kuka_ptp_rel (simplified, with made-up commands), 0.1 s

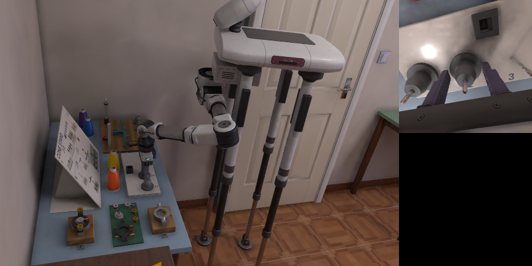R joints -102 91 108 132 102 76 134, 511 209 41, 0 1 -100, 25 -97 -1, 56. Torso joints 664. Base. Camera 409 1511 998, -8 -87 -49, -99 3 11

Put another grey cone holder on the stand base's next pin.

PTP_REL {A1 -0.41, A2 0.59, A3 -1.88, A4 0.62, A5 -1.62, A6 1.07, A7 0.17}
